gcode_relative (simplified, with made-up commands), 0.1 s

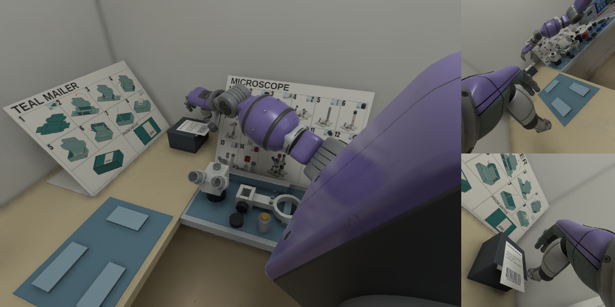R 623 -579 907, 45 -40 -80, 88 7 46, 45, tips 15 17 124, 21 77 126, 4 77 126, -13 78 122. L 603 75 979, -1 -25 -97, 6 97 -25, 65, tips 15 -7 124, 21 -87 125, 4 -87 125, -13 -87 122. Base. Head -56 38. Camera 152 -72 1265, 44 -66 -61, -83 -56 0

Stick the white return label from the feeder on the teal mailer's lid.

T1 G91 G1 X-1.6 Y-0.5 Z-9.6 A-0.3 B1.5 C-1.0 S50.4
T1 M100 (thumb) -0.1 -2.1 0.0
T1 M100 (index) 0.0 1.3 0.0
T1 M100 (middle) 0.0 1.3 0.0
T1 M100 (ring) 0.0 1.3 0.0
T2 G91 G1 X0.0 Y0.0 Z0.0 A0.0 B0.0 C0.0 S64.6
